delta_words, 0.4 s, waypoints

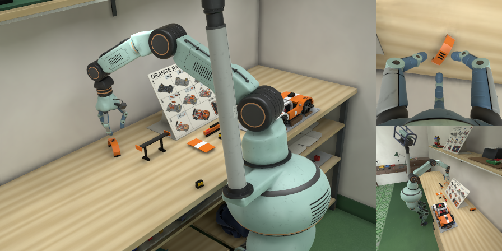R -343 820 1623, 7 100 2, -92 7 -39, 55, tips 0 -36 147, 31 18 147, -31 18 147. Base. Camera 928, -2 45 89, 100 5 0

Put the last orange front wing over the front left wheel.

R left 13 down 14 near 3 tipleft 1 close 1t500500500i500500500m500500500 B500500500
